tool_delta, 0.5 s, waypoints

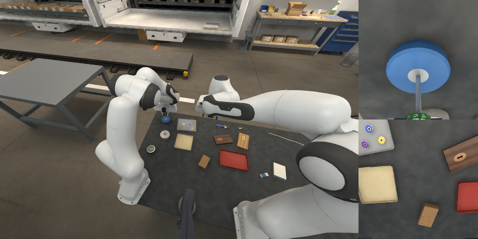R 200 613 534, 0 100 0, 96 0 -28, 80. L -124 825 743, -5 95 -31, 99 0 -16, 21. Camera 908, 0 77 64, 100 0 0

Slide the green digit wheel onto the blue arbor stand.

R500500500 L501500504505500515479
